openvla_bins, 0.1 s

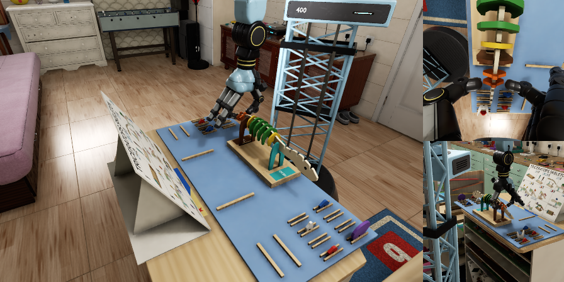R 107 -92 925, -3 85 53, -87 24 -43, 43, tips 0 -34 158, 30 116 165, 0 32 160, -30 112 167. Base. Camera 1348, -1 -83 -56

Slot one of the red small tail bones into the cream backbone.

128 128 128 128 128 128 72 128 129 128 128 129 127 128 128 128 128 130 127 128 128 128
